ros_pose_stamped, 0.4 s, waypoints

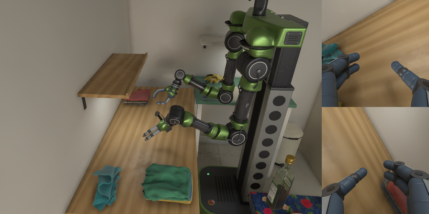R 563 -188 97, 86 25 -45, 52 -43 74, 31, tips 0 -24 145, 12 23 147, -12 23 147. L 560 226 96, 75 4 -66, -32 -85 -41, 60, tips 0 39 146, 12 -38 147, -12 -38 146. Base. Camera 395 1255 891, 8 -86 -51, -100 -9 -1
right_pose: {position: {x: 0.5633, y: -0.1883, z: 0.0970}, orientation: {x: 0.687, y: 0.503, z: 0.494, w: 0.177}}
right_gripper: {position: 0.0306}
right_thumb: {thumb_x: 0.0000, thumb_y: -0.0244, thumb_z: 0.1453}
right_index: {index_x: 0.0115, index_y: 0.0234, index_z: 0.1468}
right_middle: {middle_x: -0.0115, middle_y: 0.0232, middle_z: 0.1468}
left_pose: {position: {x: 0.5597, y: 0.2258, z: 0.0957}, orientation: {x: -0.878, y: 0.241, z: -0.393, w: 0.129}}
left_gripper: {position: 0.0599}
left_thumb: {thumb_x: 0.0000, thumb_y: 0.0393, thumb_z: 0.1459}
left_index: {index_x: 0.0115, index_y: -0.0376, index_z: 0.1467}
left_middle: {middle_x: -0.0115, middle_y: -0.0377, middle_z: 0.1465}
base: {forward: 0.0000, left: 0.0000, turn_left: 0.000}

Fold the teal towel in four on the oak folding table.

right_pose: {position: {x: 0.5300, y: -0.0985, z: 0.0792}, orientation: {x: 0.822, y: 0.337, z: 0.457, w: 0.048}}
right_gripper: {position: 0.0307}
right_thumb: {thumb_x: 0.0000, thumb_y: -0.0250, thumb_z: 0.1461}
right_index: {index_x: 0.0115, index_y: 0.0239, index_z: 0.1468}
right_middle: {middle_x: -0.0115, middle_y: 0.0230, middle_z: 0.1469}
left_pose: {position: {x: 0.5650, y: 0.2358, z: 0.0785}, orientation: {x: -0.901, y: 0.175, z: -0.374, w: 0.137}}
left_gripper: {position: 0.0601}
left_thumb: {thumb_x: 0.0000, thumb_y: 0.0396, thumb_z: 0.1459}
left_index: {index_x: 0.0115, index_y: -0.0377, index_z: 0.1468}
left_middle: {middle_x: -0.0115, middle_y: -0.0381, middle_z: 0.1465}
base: {forward: 0.0000, left: 0.0001, turn_left: 0.000}
